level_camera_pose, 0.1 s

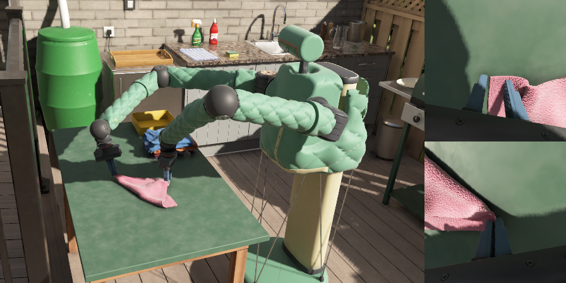R -373 1014 1711, 28 95 -11, -95 27 -12, 3. L -134 1040 1726, 0 100 0, -27 0 -96, 27. Base. Camera 1856, 3 44 90, 100 -7 0
R407753678528595489405527488003 L466760682500600500473500404027 B500500500

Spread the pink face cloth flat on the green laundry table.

R407753678529595489405527488002 L466761681500600501473501404022
